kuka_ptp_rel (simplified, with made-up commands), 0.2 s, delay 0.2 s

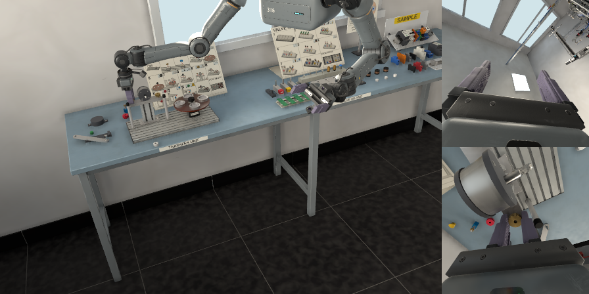R joints 28 24 38 56 -8 -92 10, 473 -643 979, 0 0 -100, 72 70 0, 26. L joints -37 9 6 126 0 17 36, 423 290 1199, 96 -6 28, 18 90 -40, 94. Torso joints 618. Base. Camera 1555 944 1871, -61 -58 -55, -64 76 -9

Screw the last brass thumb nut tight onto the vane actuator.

R: PTP_REL {A1 1.03, A2 -0.26, A3 -1.87, A4 -1.02, A5 11.51, A6 0.36, A7 13.48}
R: GRIP(0.0)
